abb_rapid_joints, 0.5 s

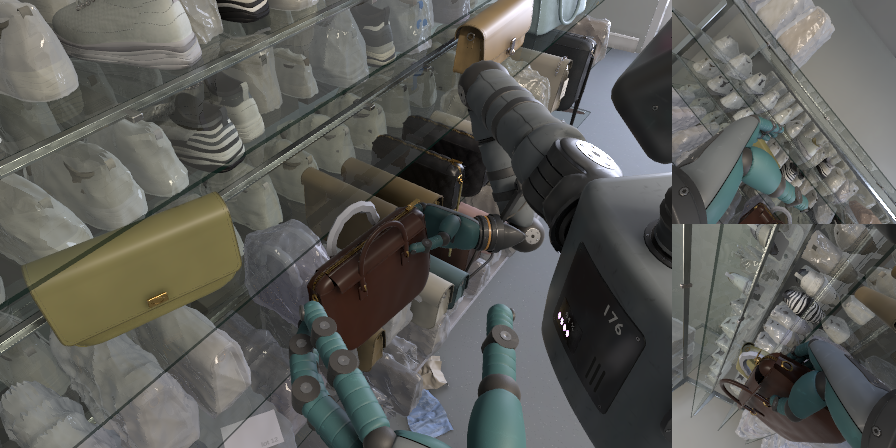R joints -65 96 -39 127 84 111 58, 235 -309 280, 81 57 12, 57 -82 2, 42, tips 14 20 124, 20 77 126, 4 78 126, -13 79 122, -28 99 105. L joints 33 54 17 137 -82 53 -85, 330 101 602, -3 -100 6, -99 3 -10, 96, tips 15 12 123, 21 -106 124, 4 -106 125, -13 -107 122, -28 -104 102. Torso joints 778. Camera 386 299 866, -6 -74 -66, -99 10 -3
T_ROB_R: MoveAbsJ [-65.4,96.1,-38.6,127.1,84.2,110.9,58.4], vmax, fine, tool0;
T_ROB_R: g_MoveTo 42.3;
T_ROB_R: Set_thumb [14.2,19.8,124.0];
T_ROB_R: Set_index [20.5,76.5,125.6];
T_ROB_R: Set_middle [3.8,77.6,125.6];
T_ROB_R: Set_ring [-12.7,78.6,121.7];
T_ROB_R: Set_little [-28.1,98.9,105.2];
T_ROB_L: MoveAbsJ [33.2,53.8,16.9,137.2,-81.6,52.7,-85.4], vmax, fine, tool0;
T_ROB_L: g_MoveTo 96.0;
T_ROB_L: Set_thumb [15.0,12.0,123.1];
T_ROB_L: Set_index [21.1,-105.6,124.2];
T_ROB_L: Set_middle [4.0,-106.2,125.3];
T_ROB_L: Set_ring [-12.6,-106.9,121.5];
T_ROB_L: Set_little [-28.2,-104.4,102.2];
Set_torso [777.6];

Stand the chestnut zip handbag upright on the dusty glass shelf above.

T_ROB_R: MoveAbsJ [-50.1,110.2,-54.3,129.1,88.0,114.7,67.9], vmax, fine, tool0;
T_ROB_R: g_MoveTo 27.2;
T_ROB_R: Set_thumb [18.5,56.0,112.0];
T_ROB_R: Set_index [20.7,55.0,120.4];
T_ROB_R: Set_middle [4.4,67.7,124.2];
T_ROB_R: Set_ring [-12.5,73.9,121.3];
T_ROB_R: Set_little [-27.5,87.3,109.0];
T_ROB_L: MoveAbsJ [33.3,53.9,17.1,137.4,-81.4,52.7,-85.3], vmax, fine, tool0;
